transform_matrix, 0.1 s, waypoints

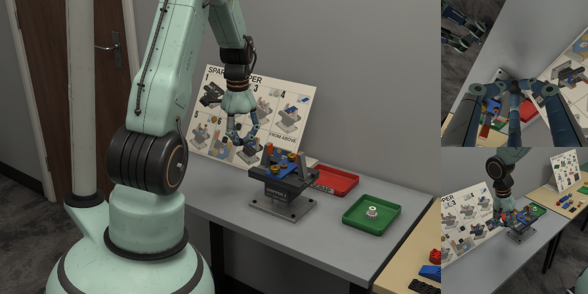R 361 253 958, 0 -1 -100, 92 40 0, 15, tips 0 -14 145, 13 8 146, -13 8 144. Base. Camera -366 -781 1562, 48 75 -44, 83 -55 -3
matrix: -0.401 0.916 0.005 0.361 0.916 0.401 -0.006 0.253 -0.008 0.002 -1.000 0.958; gripper: 0.015; thumb: 0.000 -0.014 0.145; index: 0.013 0.008 0.146; middle: -0.013 0.008 0.144
base: 0.000 0.000 0.000

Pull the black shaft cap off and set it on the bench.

matrix: 0.201 0.980 0.005 0.333 0.980 -0.201 0.004 0.303 0.005 0.004 -1.000 0.879; gripper: 0.028; thumb: 0.000 0.015 0.125; index: -0.024 -0.013 0.111; middle: 0.022 -0.012 0.112
